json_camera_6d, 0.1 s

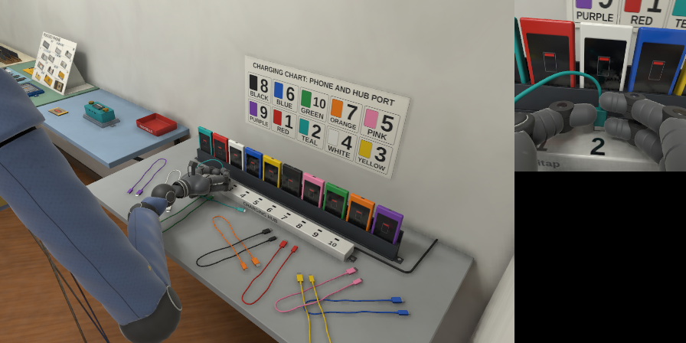R -126 5 1370, 63 -27 72, 77 35 -54, 5, tips 0 -15 158, 15 8 162, -15 15 161. Base. Camera 1661, 1 -84 -54
{"arm": {"position": [-0.126, 0.005, 1.370], "rotation": [0.104, -0.899, -0.425, 0.766, 0.345, -0.542], "gripper": 0.005, "thumb": [0.000, -0.015, 0.158], "index": [0.015, 0.008, 0.162], "middle": [-0.015, 0.015, 0.161]}, "base": [0.000, 0.000, 0.000]}

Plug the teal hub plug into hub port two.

{"arm": {"position": [-0.126, 0.014, 1.376], "rotation": [0.104, -0.899, -0.426, 0.766, 0.345, -0.542], "gripper": 0.000, "thumb": [0.000, 0.007, 0.143], "index": [0.015, -0.012, 0.149], "middle": [-0.015, -0.004, 0.149]}, "base": [0.000, 0.000, 0.001]}
